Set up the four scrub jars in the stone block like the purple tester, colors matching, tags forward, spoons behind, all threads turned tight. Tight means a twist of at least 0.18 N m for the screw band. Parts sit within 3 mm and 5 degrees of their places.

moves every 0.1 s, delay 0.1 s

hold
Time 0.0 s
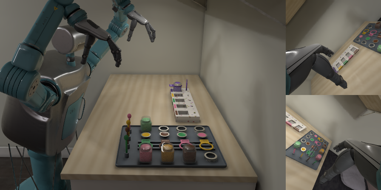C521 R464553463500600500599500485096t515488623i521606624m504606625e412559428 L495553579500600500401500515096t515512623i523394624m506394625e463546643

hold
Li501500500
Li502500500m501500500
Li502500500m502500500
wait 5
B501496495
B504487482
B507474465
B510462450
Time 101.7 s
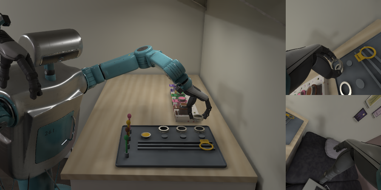C521 R426553398500600500588500453096t515488623i521606624m504606625e365559382 L555620505500600499402500479040t514480624i524425625m506426625e500572568

L498495530501481500500e495494510
L497495530500481500500e496495509
L497496529500481501500
L498496530500481501500
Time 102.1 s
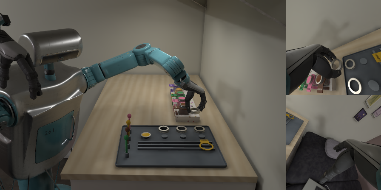C521 R426553398500600500588500452096t515488623i521606624m504606625e365559382 L554618518500600500412500453040t514480624i524425625m506426625e499570573

L498494530500481500500
L497495530501481500500
L497496529501481500500
L497496530500481500500
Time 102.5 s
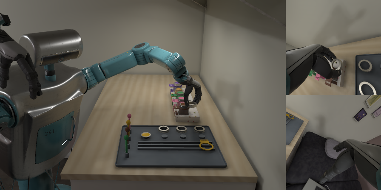C521 R426553398500600500588500453096t515488623i521606624m504606625e365559382 L552616531500600500429500430040t514480624i524425625m506426625e497571577

L497495530500482500500
L498495530500482500500e496498509
L498495529501481501500
L497495530501481501500
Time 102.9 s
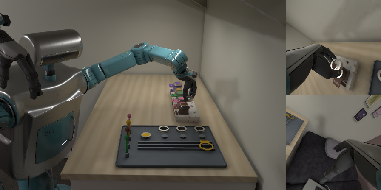C521 R426553398500600500588500453096t515488623i521606624m504606625e365559382 L551614543500600500450500413040t514480624i524425625m506426625e496570581

L497496530500481500500e496498508
L497496530500481500500e494494508
L497496530500481500500e493491507
L498497529500481500500e493488504
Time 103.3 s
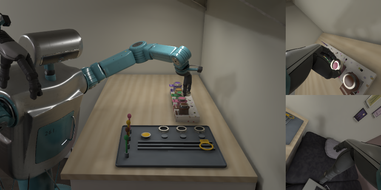C521 R426553398500600500588500453096t515488623i521606624m504606625e365559382 L550612556500600500476500403040t514480624i524425625m506426625e493569584

L498498530501481500500e492488504
L497499531501482500500e493491505
L497501533500482500500e494495507
L497506534500485500500e495501511
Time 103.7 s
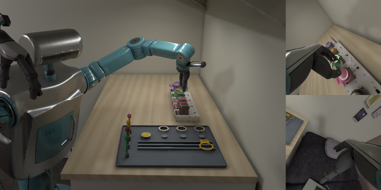C521 R426553398500600500588500453096t515488623i521606624m504606625e365559382 L549611569500600500504500400040t514480624i524425625m506426625e490565587

L497511532500488500500
L498515522500493500500
L499516510
L500512503501499500500
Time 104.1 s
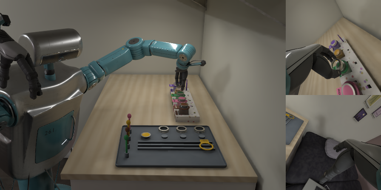C521 R426553398500600500588500453096t515488623i521606624m504606625e365558382 L547616580500600499519499402040t514480624i524425625m506426625e489568591

L500506500
hold
hold
L500500500
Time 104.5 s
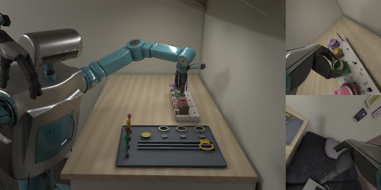C521 R426553398500600500588500453096t515488623i521606624m504606625e365558382 L548618580500600500519500402040t514480624i524425625m506426625e490569591

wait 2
L500504500e500506503
L500508501e501509504
L500509501e502509503
L500505500e501506502
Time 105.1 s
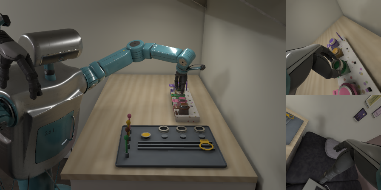C521 R426553398500600500588500453096t515488623i521606624m504606625e365558382 L548621581500600500519500402040t514480624i524425625m506426625e490572592

hold
L500501500
hold
hold
L500501500500512500500e496509511
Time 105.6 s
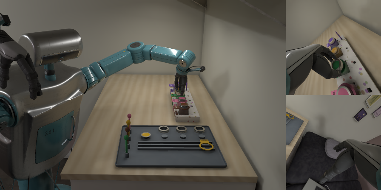C521 R426553398500600500588500453096t515488623i521606624m504606625e365559382 L547621581500600500519500402040t514480624i524425625m506426625e490572593

L500502499500526500500e491518522
L500502500500540500500e485525531
L500501500500549501500
L500501500500553500500e474532535
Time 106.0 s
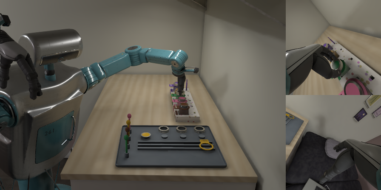C521 R426553398500600500588500453096t515488623i521606624m504606625e365559382 L547621581500600500468500405039t514480624i524425625m506426625e484581604

L500502499500554500500
L500502500500555500500
L500501500500555500500
L500501500500555500500
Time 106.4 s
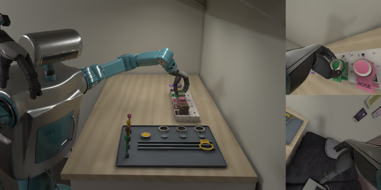C521 R426553398500600500588500453096t515488623i521606624m504606625e365559382 L547622581499600500410500455039t514480624i524425625m506426625e472594616

L500501500500555500500
L500501499499554500500
L500502499499554500500
L500502500499555500500
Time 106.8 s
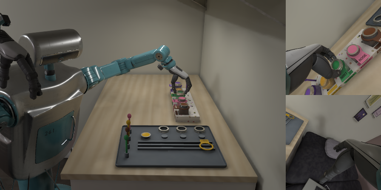C521 R426553398500600500588500453096t515488623i521606624m504606625e365559382 L547622581499600501405499532039t514480624i524425625m506426625e466599620

L500502500499555500500
L500502499500555500500
L500501499500555500500
L501501499500555500500
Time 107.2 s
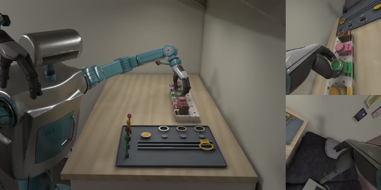C521 R426553398500600500588500453096t515488623i521606624m504606625e365559382 L547622581500600501456499590039t514480624i524425625m506426625e473593616

L501501499499553500500t502485497i499507499m501508498
L500501499499545500500t500495499i500502500m500503499
L500501498500534500500t499500500i500499500m500499500
L500501498500519500500t500501500i500499500m499498500
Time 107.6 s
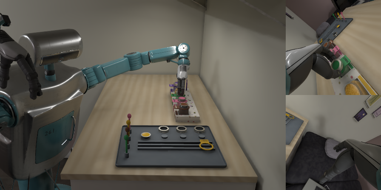C521 R426553398500600500588500453096t515488623i521606624m504606625e365559382 L547622581500600500518500598042t514482624i524425625m506426625e487586602

Lt500501500i500498500m500497500
Lt500501500i500497500m500497500
Lt500504500i500495500m500495500
Lt500504500i500497500
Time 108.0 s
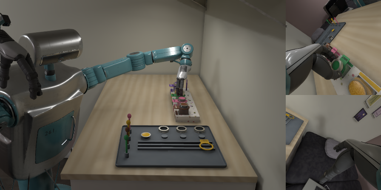C521 R426553398500600500588500453096t515488623i521606624m504606625e365559382 L547622581500600500524500597048t514485624i524422625m506422625e489586600

Lt501503500
L500500500500499500500t501501500
L500500501500489500500e489498514
L500500501500475500500
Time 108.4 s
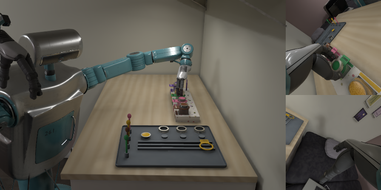C521 R426553398500600500588500453096t515488623i521606624m504606625e365559382 L548622580500600500518500598053t515487624i524420625m506419625e487585602

L499500501500461500500i500499500m501500500
L500500500500452500500
L500499500500447500500
L499499500499446500500
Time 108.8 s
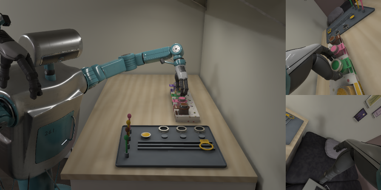C521 R426553398500600500588500453096t515488623i521606624m504606625e365559382 L547622581500600501455499589053t515487624i524420625m507419625e473593616

L499499500499446500500
L500500500499446500500
L500500499500446500500
L500499499500446500500
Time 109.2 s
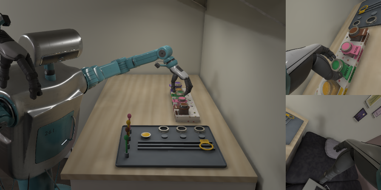C521 R426553398500600500588500453096t515488623i521606624m504606625e365559382 L547622581499600501405499531053t515487624i524420625m507419625e465598621

L500499500500446499500
L501500500500446499500
L501500500499446500500
L501500500500445500500e532481477
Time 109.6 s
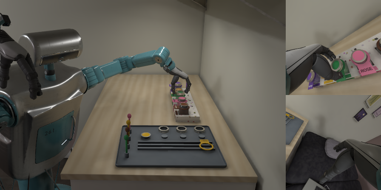C521 R426553398500600500588500453096t515488623i521606624m504606625e365559382 L547622581500600500411500455053t515487624i524420625m507419625e472594616

Re499500500 L500500500500445500500e532478473
L500500500500447500500
Re500501500 L500500500500453501500e526477470
Re500500500 L500501499500459501500e519470471
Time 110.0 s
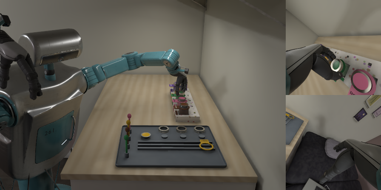C521 R426553398500600500588500453096t515488623i521606624m504606625e364558382 L547622581500600499465499406053t515487624i524420625m507419625e484585605

L500498501501463500500t500496500i500503500m500504500e514466472
L500498501501466500500t500491500i500509500m500509500e511472474
L500499500500471500500t500497500i500501501m500501500e508480478
L500500500500483500500t501491499i500504500m499504499
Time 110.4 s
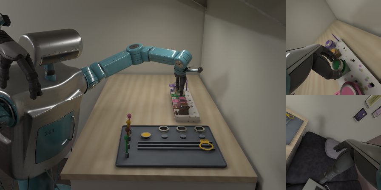C521 R426553398500600500588500453096t515488623i521606624m504606625e364558382 L547622581500600500515500401043t515483625i524424625m507425626e490573594

Lt501484497i499506499m499506498
Lt502480496i499510498m499509497
L500500500500503500500t501483496m500508498
L500500500500514500500t501481496i499511498m500510498e495506511
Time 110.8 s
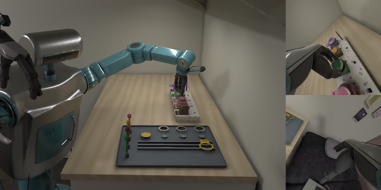C521 R426553398500600500588500453096t515488623i521606624m504606625e365558382 L547622581500600500518500402040t515480624i524425625m506425625e490573593

L500500500500527500500e490515522
L500501500499540500500e485525531
L500501500499549500500e479531536
L500500500500553500500
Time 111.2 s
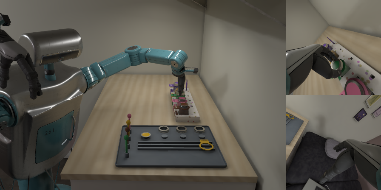C521 R426553398500600500588500453096t515488623i521606624m504606625e365559382 L547622581500600500466499406039t515480624i524425625m506426625e484582605

L500500500500553500500
L500500500500553500500
L500500500500554500500
L499500500500554500500
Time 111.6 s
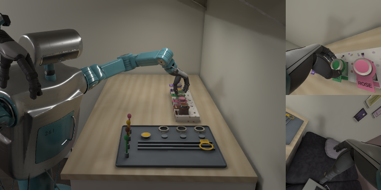C521 R426553398500600500588500453096t515488623i521606624m504606625e365559382 L547622581500600500409500457039t515480624i524425625m506426625e472594616

L499501501500554500500e477516515
L500501501500554500500
L500500500500554500500
L500501500500554500500
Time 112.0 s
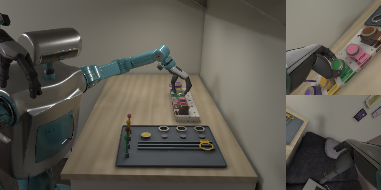C521 R426553398500600500588500453096t515488623i521606624m504606625e364558382 L547622581500600500406500534039t515480624i524425625m506426625e465598620

L500500500500554500500
L500500500500555500500
L500500499500555500500
L500500499500554500500
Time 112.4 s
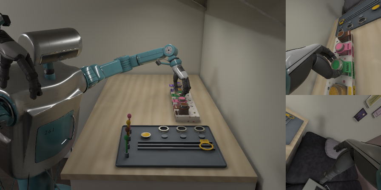C521 R426553398500600500588500453096t515488623i521606624m504606625e364558382 L547622581500600500457500591039t515480624i524425625m506426625e473592616

L500500499500552500500t500487497i499507499m500506498
L500500499500544500500t500496500i500502500m500502500
L500500500500532500500t500501500i500499500m500499500
L499500500500517499500t500501500i500498500m500498500
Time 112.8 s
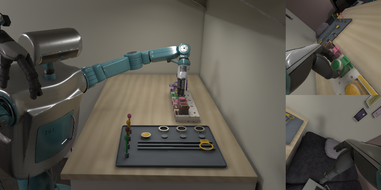C521 R426553398500600500588500453096t515488623i521606624m504606625e364558382 L547622581500600499519501598042t515482624i524425625m506426625e487585602

Lt500501500i500498500m500498500
L500500501501501500500t500501500i500497500m500497500
Lt500504500i500496500m500496500
L500501500t500505500i500497500
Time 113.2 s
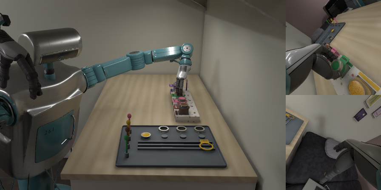C521 R426553398500600500588500453096t515488623i521606624m504606625e364558382 L547622581500600500524500597048t515484624i524422625m506422625e488585600

hold
L500500500t500501500
L500500500500497500500
L500500500500487500500
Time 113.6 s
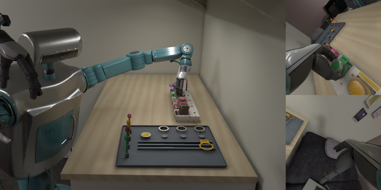C521 R426553398500600500588500453096t515488623i521606624m504606625e364558382 L547622581500600500523500597052t515487624i524420625m506420625e488585601

L500500501500474500500
L500500501500460500500
L500500500500451500500
L500499500499447500500
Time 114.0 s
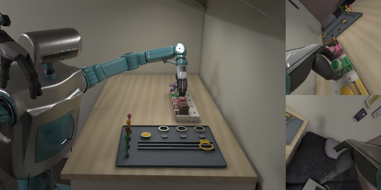C521 R426553398500600500588500453096t515488623i521606624m504606625e364558382 L547622581499600501471499596052t515487624i524420625m506420625e476590613

L500499500499446499500e467524523
L500500499499446499500
L500500499499446500500
Re500499500 L499499499499446500500e493507504
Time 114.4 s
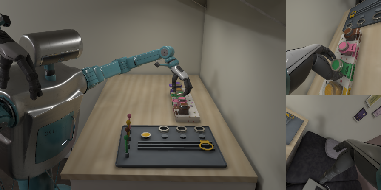C521 R426553398500600500588500453096t515488623i521606624m504606625e365559382 L547622581500600501412499547052t515487624i524420625m506420625e465598620

L499500500500446500500
L501500500500446500500
L501501500500446500500
L501500500500446499500
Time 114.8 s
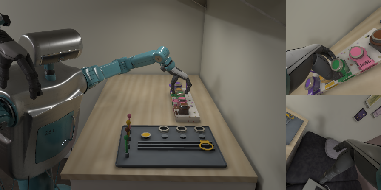C521 R426553398500600500588500453096t515488623i521606624m504606625e365559382 L547622581499600500404499471052t515487624i524420625m506420625e469596618

L501500500500446500500
L501500500500445500500e534479472
L500500500500447500500
Re501500500 L500501499500453500500e526476470
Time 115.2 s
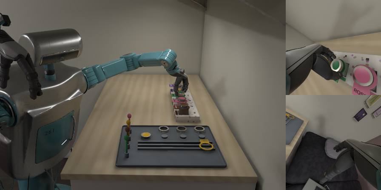C521 R426553398500600500588500453096t515488623i521606624m504606625e364558382 L547622581500600500452500412052t515487624i524420625m506420625e482588608

Re500501500 L500502499500458501500e519468471
L500498501500462500500t500495500i500504500m501504500e514465472
L500498501500466500500t500489500i500510500m501510500e512472473
L500499500500474500500t500495500i500502500m500502500e509483479
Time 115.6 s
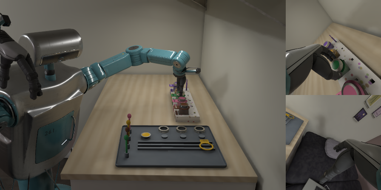C521 R426553398500600500588500453096t515488623i521606624m504606625e364558382 L547622581500600500507500400044t515483625i524424625m507424625e489575596

L501500500501486500500t501490499i499504500m500504499
L500500500t502483497i499506499m499506498
Lt502481496i499509498m500508497
L500501500500505500500t502480495i499511498m500511497
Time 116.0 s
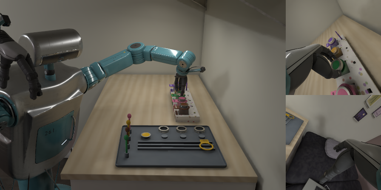C521 R426553398500600500588500453096t515488623i521606624m504606625e364558382 L547622581500600500519500402040t515480624i524425625m506425625e490573593

L500501500500515500500e494509513
L500500500499529500500
L500501501499542500500e483523532
L500500500500550500500
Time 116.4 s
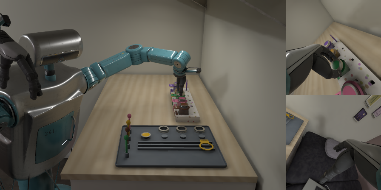C521 R426553398500600500588500453096t515488623i521606624m504606625e365558382 L547622581500600500481499402039t515480624i524426625m506426625e486579602

L500501500500552500500e475533535
L500501500500553500500
L500500501500553500500
L500500501500553500500
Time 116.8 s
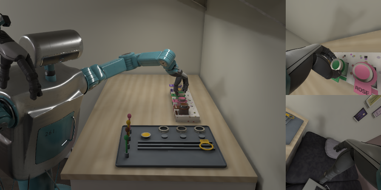C521 R426553398500600500588500453096t515488623i521606624m504606625e365559382 L547622581500600500418500443039t515480624i524426625m506426625e474592615

L500501500500553500500e474520518
L500501500500553500500
L500501500500554500500
L500501500500554500500
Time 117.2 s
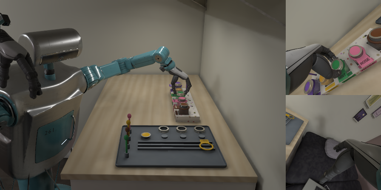C521 R426553398500600500588500453096t515488623i521606624m504606625e364558382 L547623581500600500401500517039t515480624i524426625m506426625e465599620

L500500500500553500500
L500500500500550500500
L500500500500541500500
L499500499500533500500
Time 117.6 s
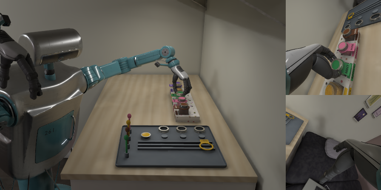C521 R426553398500600500588500453096t515488623i521606624m504606625e364558382 L548623581500600500435500576039t516480624i524426625m506426625e469596618

L499500499500528500500
L499500499500525500500
L499500499501524500500t498480496m500509498
L499500499501525500500
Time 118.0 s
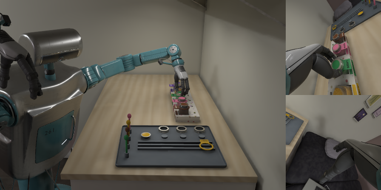C521 R426553398500600500588500453096t515488623i521606624m504606625e364558382 L548623581500600500467501594039t520480624i523426625m506427625e475591614

L498500499501525500500t494480496m500508498
L498500499500522500500
L498500500500513500500
Lt493480495m501508498
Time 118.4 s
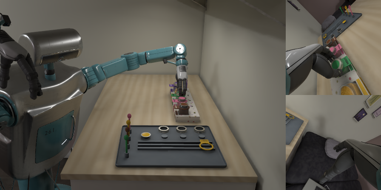C521 R426553398500600500588500453096t515488623i521606624m504606625e364558382 L548623581500600499494501600039t519480624i523426625m505427625e481588609

hold
hold
L499500500501511500500t492480495
L499500500500519500500
L499500499500515501500
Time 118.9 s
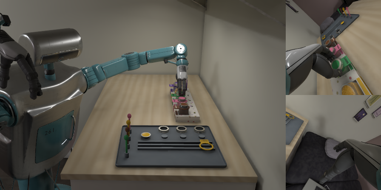C521 R426553398500600500588500453096t515488623i521606624m504606625e364558382 L548623581501600500503500600039t519480624i523426625m505427625e484587606

Lt491481495
hold
hold
L499500500501500500500t495490498i500505499m501504499
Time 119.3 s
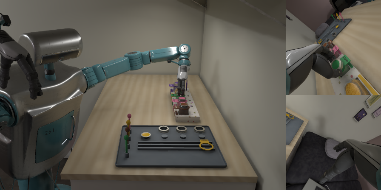C521 R426553398500600500588500453096t515488623i521606624m504606625e364558382 L548623581500600500510500599039t518480624i523426625m505427625e485586604

L499500500500499500500t501500500i500499500m500500501
L498500500500498500500t500501500m500499500
Lt500501500i500498500m500498500
Lt500501500i500498500m500498499
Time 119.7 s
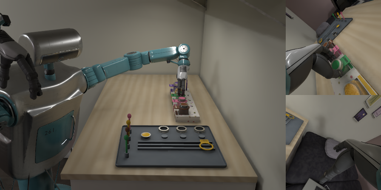C521 R426553398500600500588500453096t515488623i521606624m504606625e364558382 L547623581500600500507500600043t519483625i523424625m505425626e484587605

L500500500500500500500t500502500i500497500m500498500
Lt499505500i500496500m501495500
Lt498504500i500497500
Lt497501500i501500500m501499500
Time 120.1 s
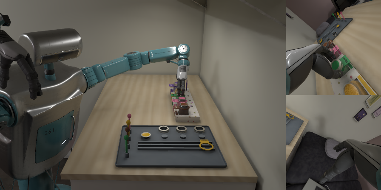C521 R426553398500600500588500453096t515488623i521606624m504606625e364558382 L547623581500600500507500600051t518486625i523420625m505421625e484587605

L500495500t498504500i500496500m501495500
L500488500t498510500i500490500m501490500
L501484493t499515500i500485500m501485500
L502484483500499500500i500488500m500488500
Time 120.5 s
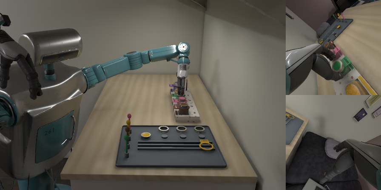C521 R426553398500600500588500453096t515488623i521606624m504606625e364558382 L547619580500600500507500600069t515495625i524411626m506411626e485585604

L503488469500498500500
L505492456500497500500
L505496448500497500500
L505499446500496500500
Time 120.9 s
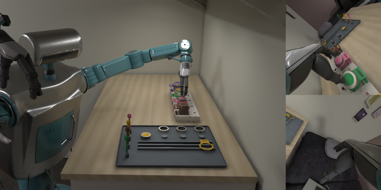C521 R426553398500600500588500453096t515488623i521606624m504606625e364558382 L549615563500600500504500600083t515502625i524405626m506404626e487583601

L506501445500495500500e510493486
L506502444499495500500e512492482
L505502444499496500500e511494480
L505503444499496500500e514494476
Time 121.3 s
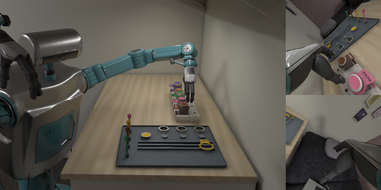C521 R426553398500600500588500453096t515488623i521606624m504606625e365559382 L552616540499600500497500600083t515502625i524404626m506404626e492581593

L506502444499495499500e513493474
L506502444499495499500e512494472
L505503445499495500500e514494467
L506503445500496500500
